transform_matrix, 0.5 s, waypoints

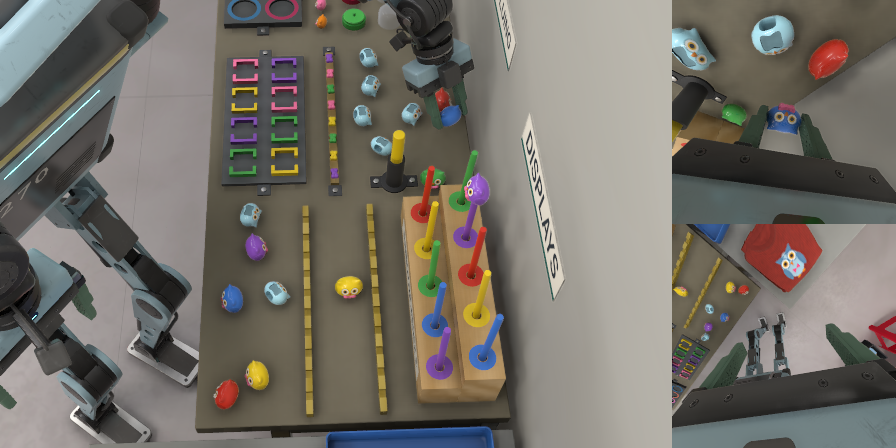R 370 -224 397, 0 0 -100, 0 -100 0, 110. L 463 551 64, 41 -10 -91, 40 91 8, 43. Camera 810 -339 1206, -29 44 -85, 83 56 0
right matrix: 1.000 0.000 0.001 0.370 0.000 -1.000 0.001 -0.224 0.001 -0.001 -1.000 0.397; gripper: 0.110
left matrix: -0.819 0.402 0.409 0.463 0.396 0.912 -0.103 0.551 -0.414 0.078 -0.907 0.064; gripper: 0.043

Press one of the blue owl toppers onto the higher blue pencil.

right matrix: 1.000 -0.001 0.001 0.370 -0.001 -1.000 0.002 -0.224 0.001 -0.002 -1.000 0.397
left matrix: -0.161 0.902 0.400 0.476 0.981 0.190 -0.035 0.515 -0.108 0.387 -0.916 0.178; gripper: 0.040
